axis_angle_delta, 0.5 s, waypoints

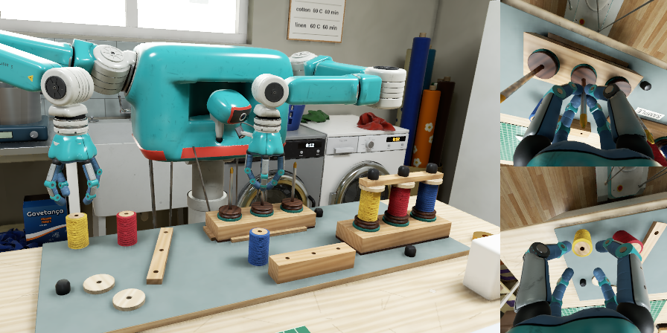R 300 -368 125, 0 0 -100, 81 58 0, 50, tips 0 -32 123, 32 0 123, 0 32 123, -32 0 123. L 334 26 122, 0 0 -100, -91 41 0, 9, tips 0 11 123, 11 0 123, 0 -11 123, -11 0 123. Base. Camera 1123 -358 422, -88 39 -28, 39 92 5

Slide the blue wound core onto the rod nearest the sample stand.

right position: 0.0 0.0 0.0; gripper: 5.0; thumb: 0.0 -0.1 0.0; index: 0.0 0.0 0.0; middle: 0.0 0.0 0.0; ring: 0.0 0.0 0.0
left position: 3.3 -1.5 7.0; rotation: 0.15 -0.08 0.98 2.1; gripper: 5.0; thumb: 0.0 2.1 0.0; index: 2.1 0.0 0.0; middle: 0.0 -2.0 0.0; ring: -2.0 0.0 0.0
base: 0.0 0.0 0.0
